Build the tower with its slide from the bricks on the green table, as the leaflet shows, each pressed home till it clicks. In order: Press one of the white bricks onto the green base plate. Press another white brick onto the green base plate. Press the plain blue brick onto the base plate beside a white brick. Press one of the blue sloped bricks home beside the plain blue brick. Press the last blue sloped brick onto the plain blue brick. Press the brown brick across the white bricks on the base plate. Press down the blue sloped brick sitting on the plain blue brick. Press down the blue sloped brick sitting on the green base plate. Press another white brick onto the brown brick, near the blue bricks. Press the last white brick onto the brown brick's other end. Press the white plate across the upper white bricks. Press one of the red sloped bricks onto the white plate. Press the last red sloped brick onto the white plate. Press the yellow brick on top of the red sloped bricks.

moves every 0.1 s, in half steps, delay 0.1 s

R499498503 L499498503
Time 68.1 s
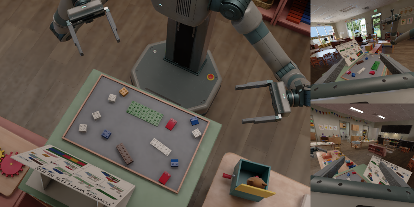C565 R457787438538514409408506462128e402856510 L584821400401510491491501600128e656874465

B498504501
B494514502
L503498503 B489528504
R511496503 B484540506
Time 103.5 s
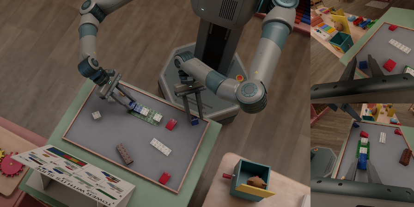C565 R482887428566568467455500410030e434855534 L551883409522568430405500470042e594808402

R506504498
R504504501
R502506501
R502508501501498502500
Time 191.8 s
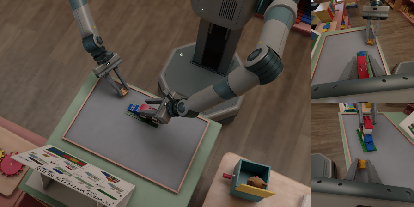C565 R472891446550568446426500432030e419808557 L494874420435568533544499590045e595765409

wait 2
L502488501
L502474501
L502446501e506464513
L502422501e510446522
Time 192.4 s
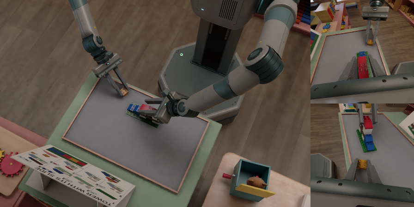C565 R472891446550568446426500432030e419808557 L494873420435568533544499590045e595764410

L502400501e513430530
L502388501e513422538
L502394501e512428536
L502410501e509440533
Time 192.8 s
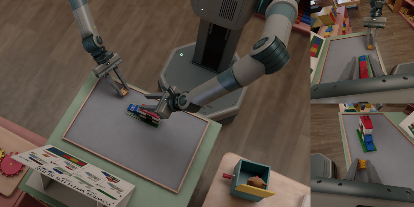C565 R472891446550568446426500432030e419808557 L494857420435568533544499590045e598750416

L502434501e507460523
L502454501
L502474501
L502486501
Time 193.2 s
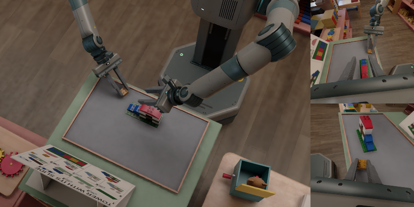C565 R472891446550568446426500432030e419808557 L494847420435569533544499590045e599744419

hold
hold
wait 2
L501498502
L493496506501500504500
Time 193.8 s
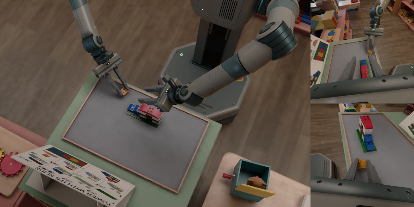C565 R472891446550568446426500432030e419808557 L494845420435568533544499590045e600743419

L480492512500500508500
L468488518501498512500
L455484523502498516500
L444478528504496520500
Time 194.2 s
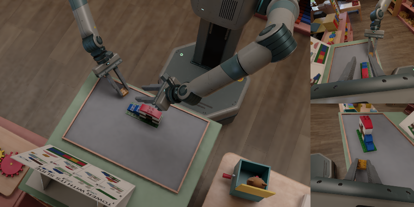C565 R472891446550568446426500432030e419808557 L490844422432566533544501590045e600745418

L434470531505494524500e498548471
L428464533506492527500e499556467
L424456532506490529500e500562465
L425452528508486529500e504570462
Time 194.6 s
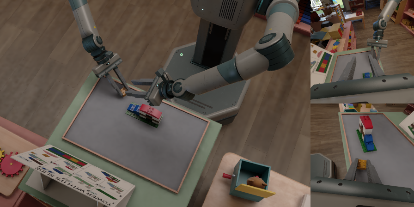C565 R472891446550568446426500432030e419808557 L477839428422554532540504591045e600753413

L427446523508484527500
L435442519509482524500
L443440510510482522500
L455440502514480519500
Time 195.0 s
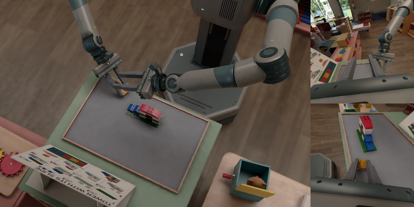C565 R472891446550568446426500432030e419808557 L467832431414543527532505595045e601762408

L466440497515480515500e517598464
L479444491515482510500e519604465
L492448488516484506500e522606469
L506462484513488501500e521606473
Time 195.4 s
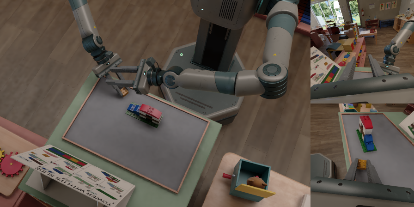C565 R472891446550568446426500432030e419808557 L461822430408534520521500598045e604777402

R504498499 L516490483502494491500e517600481
L524518481491498484500e509598487
Re500504494 L530540481485502477500e502600493
R502498501e501504496 L542552480485504475500e505602495
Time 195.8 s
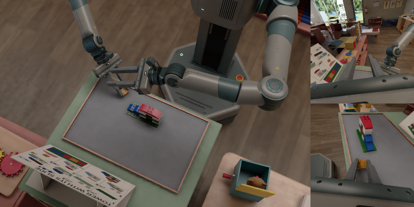C565 R472891446549568446426500432030e419808556 L463822426410541517518499598045e607797398

Re500498494 L556558476486508473500e508600498
L566560477488512472500e513598501
L573558479492516473500e518594503
L577556484493518477500e516588506
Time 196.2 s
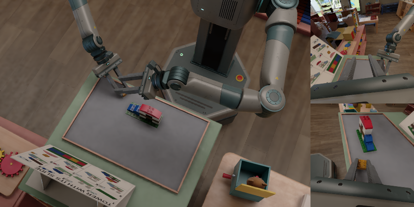C565 R472891446549568446426500432030e419808556 L471831423417553517522503598045e609809398

L578552488496520478500e517580508
L575548493496522480500e517576510
L571540494498520484500e517566510
L565534496498520486500e511554509
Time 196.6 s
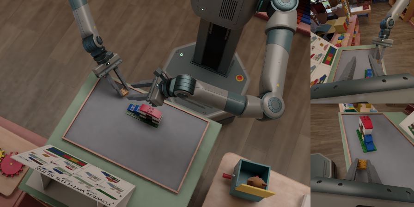C565 R472891446550568446426500432030e419808556 L484840421427564525534502594045e613825399

L558528498499518488500e511546509
L548522501499514490500e509536508
L537516500500512494500e506528507
L527510501e505520505
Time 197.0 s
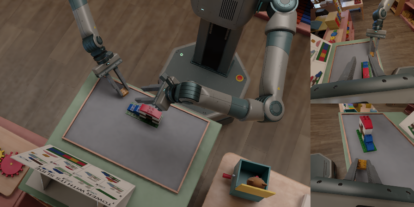C565 R472891446550568446426500432030e419808556 L492844420433568531542500591045e615830400

hold
L509502502499502498500
hold
L502498501
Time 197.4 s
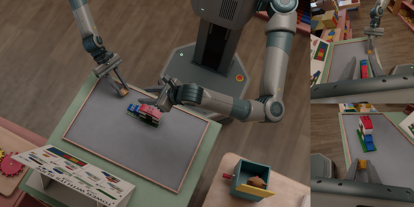C565 R472891446550568446426500432030e419808556 L494845420435569533544499590045e616833400

hold
hold
R502488501 L512502497
R504472499 L524508491
R507444496500498500500 L550518479
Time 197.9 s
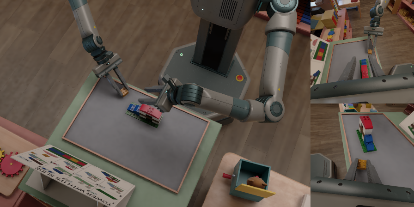C565 R472890446550568446426500432030e419808556 L494846420435569532544499590045e616832400

R515420487500494500500 L574526469
R532404468500488500500 L598536456
R554400447500480500500e501466431 L612542449
R571410428500472500500e503466395 L618546448
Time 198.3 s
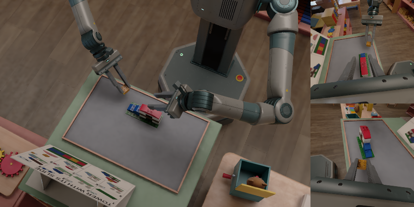C565 R475878443552568448429500430030e419804556 L506850414435569532544500590045e626836400

R582422414500466500500 L614544449500500500540
R585438411498466501500 L600538455500500500540
R586452413498466501500 L583532464500502500526
R576470424498470501500 L561522474
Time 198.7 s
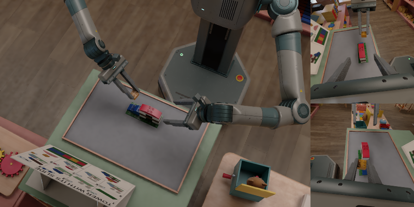C565 R488866428561568460445500417030e421799533 L525858405435569532544500590089e647840402

R565486436500474500500 L543514484
R545500454500482500500 L524506491500500500500
R529508471 L512502497
hold
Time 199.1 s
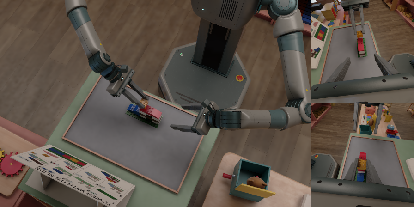C565 R497865419565568468455500411030e424800519 L530860403435569533544500590089e651841403

hold
hold
hold
R512500497
R523502492500498500500
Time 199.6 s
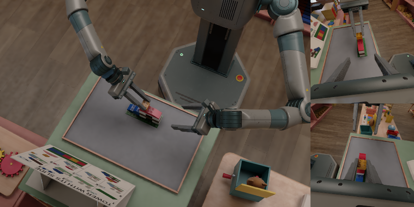C565 R498865418565568467455500410030e425801518 L530860403435569533544500590089e651841403

R532504487e512498470 Le496502499
R533504484
R526502489
R517502493
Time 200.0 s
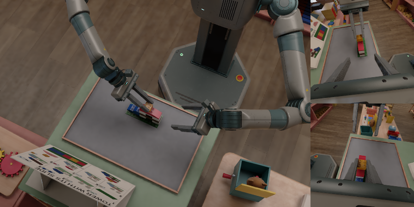C565 R501866416566568468456500410030e426800514 L530860403435569533544500590089e651841403

R510502497
R506504500
R502506501
R502506501
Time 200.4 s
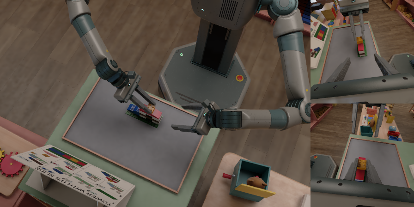C565 R503867415566568468456500410030e427800513 L530860403435569533544500590089e651841403

R501508502
R501512504
R502520506501500502500
R500528506503500503500
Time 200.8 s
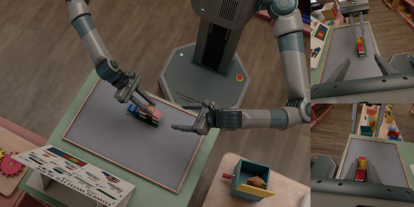C565 R504868415566568468456500410030e427801513 L530860403435569533544500590089e651841403

R500526506
hold
hold
hold
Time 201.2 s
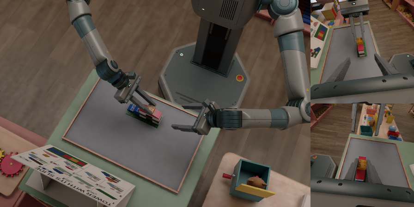C565 R504869415566568468456500410030e427802512 L530860403435569532544500590089e651841403

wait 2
R501514504502498501500
R502502501500500500516
R502500501
L501498502
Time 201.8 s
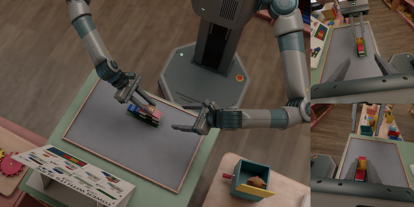C565 R503869415566568468456500410046e427803513 L530860403435569533544500590089e651841403

hold
R501492504
R495492505
R484488509
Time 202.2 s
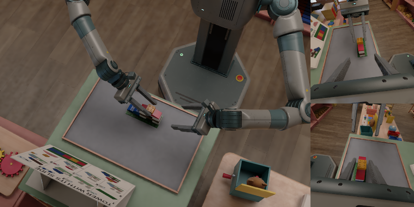C565 R504869415566568468456500410046e426802513 L530860403435569533544500590089e651841403

R467478516
R451466526
R431452536e482484553 Le494502500
R418444542e482478559
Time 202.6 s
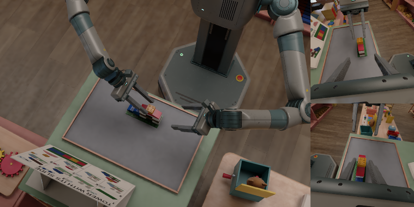C565 R498865418566568468456500410046e424801519 L530860403435569533544500590089e651841403

R415440543e483480559
R418444542500498500500
R431450536
R444460530500498500540
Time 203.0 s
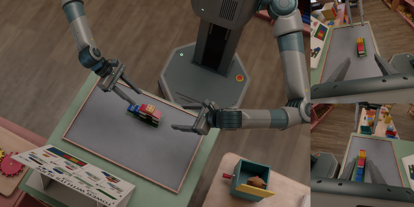C565 R484856424566568468456500410046e421798529 L530860403435569533544500590089e651842403

R460472522500500500540
R473480516500500500540
R486488508500500500511
hold
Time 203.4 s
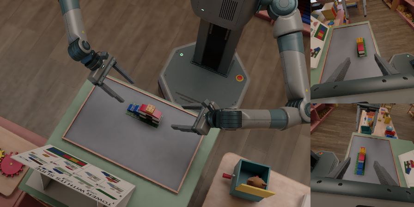C565 R478852427566568468456500410091e421797533 L530860403435569533544500590089e651842403

hold
hold
hold
hold
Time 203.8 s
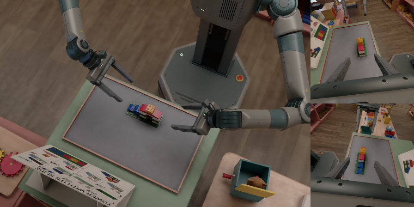C565 R477851428566568468456500410091e421797533 L530860403435569533544500590089e651842403

hold
hold
hold
hold
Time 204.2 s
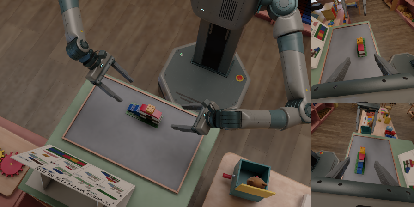C565 R477851428566568468456500410091e421797533 L530860403435569533544500590089e651842403

hold
hold
hold
hold
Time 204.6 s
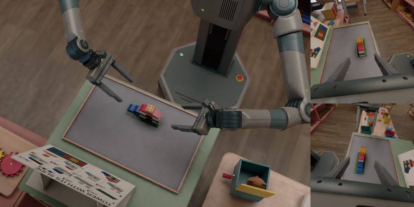C565 R477851428566568468456500410091e421797533 L530860403435569533544500590089e651842403

done
